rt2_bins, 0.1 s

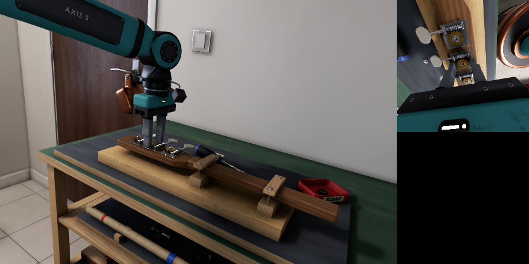R 582 -202 103, 0 0 -100, -100 5 0, 35. Camera 66 -582 335, 86 42 -30, 47 -88 11

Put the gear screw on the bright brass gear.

0 134 128 140 128 128 130 203
